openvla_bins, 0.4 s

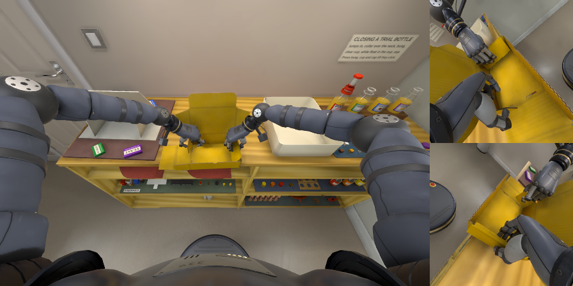R 102 26 714, 13 61 79, -99 12 7, 21, tips 16 31 123, 21 65 125, 4 67 125, -13 65 121, -28 66 109. L -104 17 706, -2 56 83, -100 4 -6, 30, tips 16 -13 110, 16 -72 109, 7 -45 67, -10 -41 60, -22 -39 54. Base. Head 0 52. Camera 1460, 0 -62 -78

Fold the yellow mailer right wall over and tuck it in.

128 128 128 128 128 128 17 128 128 128 128 128 128 128 128 128 128 128 128 128 128 128 144 131 85 120 119 92 147 128 133 135 128 117 137 128 129 132 128 128 129 128 128 131 128 128 128 128 128
